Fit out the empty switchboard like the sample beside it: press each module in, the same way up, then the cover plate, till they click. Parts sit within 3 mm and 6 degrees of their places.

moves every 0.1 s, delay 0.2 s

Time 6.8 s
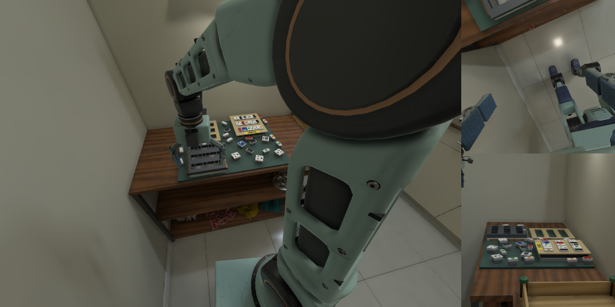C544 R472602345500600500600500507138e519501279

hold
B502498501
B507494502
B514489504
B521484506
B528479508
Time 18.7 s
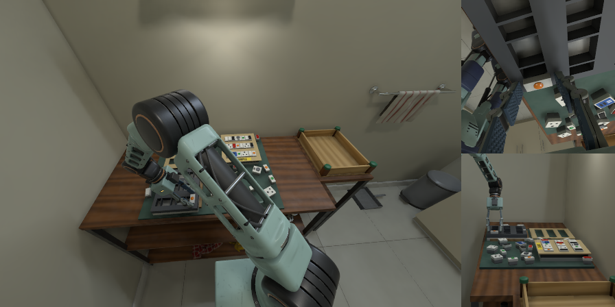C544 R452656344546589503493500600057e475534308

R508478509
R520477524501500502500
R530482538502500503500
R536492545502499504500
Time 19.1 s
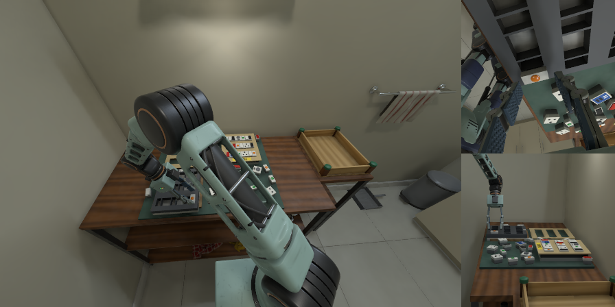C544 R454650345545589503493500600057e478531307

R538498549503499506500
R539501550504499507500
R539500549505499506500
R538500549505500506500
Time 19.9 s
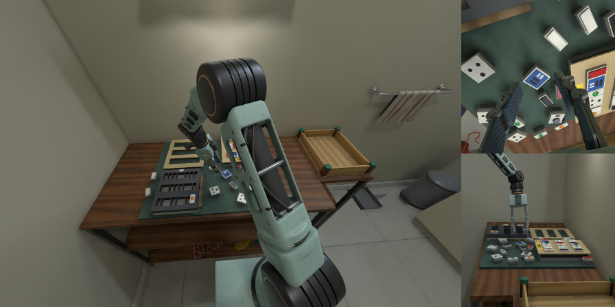C544 R485646385530594513493488599057e500525318

R538500549505500506500
R538500549505500507500
R538500548506500507500
R538500548506501506500
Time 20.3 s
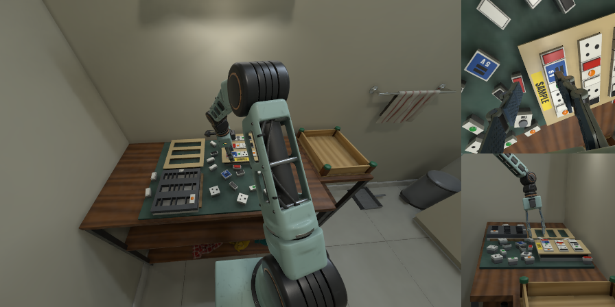C544 R503646406521596519494481598057e512528326

R538500549506501506500
R538500549505501506500
R539500549505501507500
R538500548506501507500
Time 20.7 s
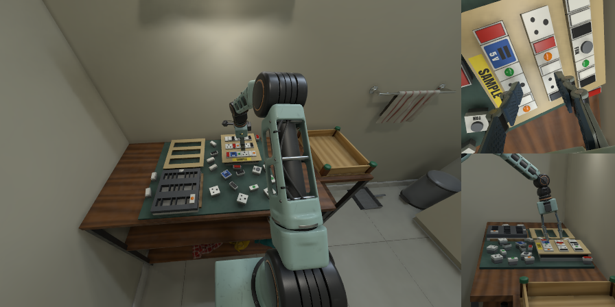C544 R519646428512596527497474596057e525535335

R538502548506501506500
R535507546505500504500
R531513540503500502500
R520521526502501501500
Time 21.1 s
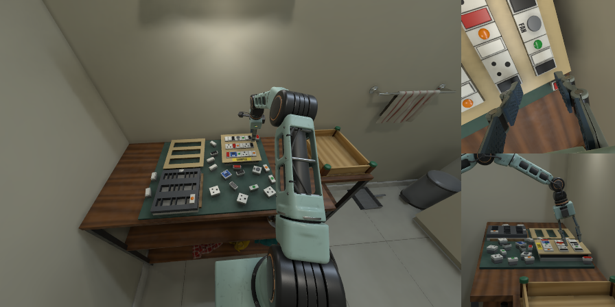C544 R536646449503594533501467594057e539550344

R509526513
R502517505
hold
hold
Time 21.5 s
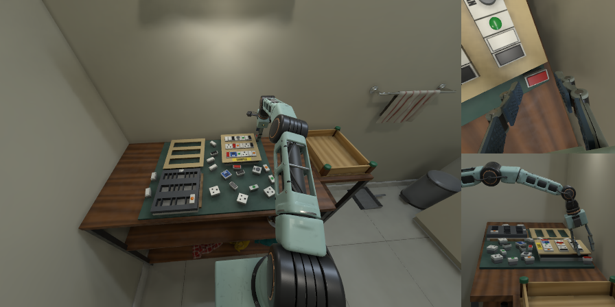C544 R546654461501594535503465594057e542571350

hold
R500506502500499500500
R500512504
R499515503
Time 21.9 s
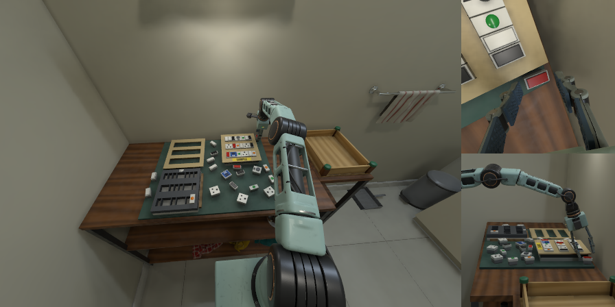C544 R546655461501593536503464593057e542572350

R499513501
R500508500
R500505500500500500476
hold
